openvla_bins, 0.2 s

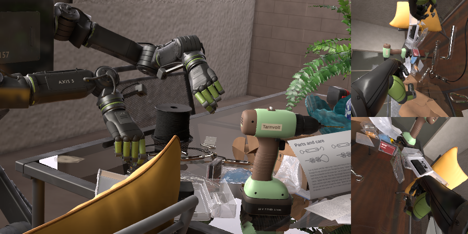R -109 120 1432, -2 98 21, 60 18 -78, 5, tips 18 33 107, 18 61 108, 6 43 74, -10 40 66, -21 39 59. L 109 -11 1588, 53 84 6, 16 -17 97, 13, tips 17 -27 106, 17 -67 107, 7 -43 74, -10 -40 66, -21 -40 59. Camera 481, 7 -97 -24

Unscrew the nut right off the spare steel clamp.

127 129 129 123 208 148 12 128 128 128 128 128 128 128 128 128 128 128 128 128 128 128 128 128 128 128 128 128 36 128 128 128 128 128 128 128 128 128 128 128 128 128 128 128
